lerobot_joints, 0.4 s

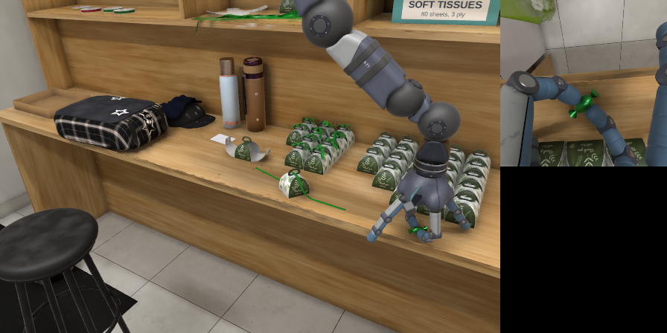R joints -6 14 46 0 -60 -123, 322 37 12, -1 0 -100, -64 77 1, 12, tips 0 -15 131, 98 0 141, 0 13 131, -104 0 138. Torso joints 571. Base. Camera 418 -697 547, -50 72 -47, 84 55 -5
{"j1.pos": -6.3, "j2.pos": 13.8, "j3.pos": 45.7, "j4.pos": -0.5, "j5.pos": -59.7, "j6.pos": -123.0, "grip.pos": 8, "thumb_x.pos": 0.0, "thumb_y.pos": -15.2, "thumb_z.pos": 131.3, "index_x.pos": 97.7, "index_y.pos": 0.0, "index_z.pos": 141.4, "middle_x.pos": 0.5, "middle_y.pos": 13.2, "middle_z.pos": 130.7, "ring_x.pos": -103.9, "ring_y.pos": 0.2, "ring_z.pos": 137.9, "t1.pos": 571.4, "forward.pos": 0.0, "left.pos": 0.0, "turn_left.pos": 0.0}

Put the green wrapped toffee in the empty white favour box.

{"j1.pos": -8.4, "j2.pos": 3.2, "j3.pos": 77.4, "j4.pos": 1.3, "j5.pos": -81.1, "j6.pos": -122.6, "grip.pos": 0, "thumb_x.pos": 0.0, "thumb_y.pos": -12.2, "thumb_z.pos": 130.5, "index_x.pos": 93.9, "index_y.pos": 0.0, "index_z.pos": 143.2, "middle_x.pos": 0.5, "middle_y.pos": 10.5, "middle_z.pos": 129.5, "ring_x.pos": -98.1, "ring_y.pos": 0.2, "ring_z.pos": 141.6, "t1.pos": 571.6, "forward.pos": 0.0, "left.pos": 0.0, "turn_left.pos": 0.0}
